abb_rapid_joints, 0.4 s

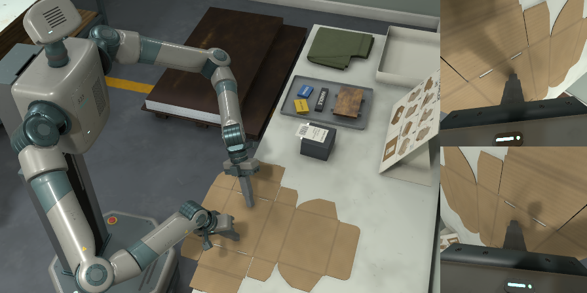R joints 45 41 -66 107 46 -59 142, 629 -130 821, 41 37 -83, -88 -6 -46, 0. L joints 64 31 -90 98 54 -49 144, 646 26 821, 33 -43 -84, 86 -25 46, 0. Torso joints 765. Base. Camera 896 -1121 2290, -21 68 -71, 97 26 -4
T_ROB_R: MoveAbsJ [44.9,41.1,-65.9,107.0,46.3,-59.3,141.9], vmax, fine, tool0;
T_ROB_R: g_MoveTo 0.0;
T_ROB_L: MoveAbsJ [64.1,31.0,-90.2,98.0,54.0,-49.1,143.8], vmax, fine, tool0;
T_ROB_L: g_MoveTo 0.0;
Set_torso [764.9];
Set_base [0.0,0.0,0.0];

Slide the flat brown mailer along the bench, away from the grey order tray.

T_ROB_R: MoveAbsJ [45.8,48.2,-62.7,108.0,60.7,-55.0,137.5], vmax, fine, tool0;
T_ROB_L: MoveAbsJ [61.0,32.1,-86.8,101.1,62.4,-45.0,144.9], vmax, fine, tool0;
Set_base [-0.3,-0.2,0.0];
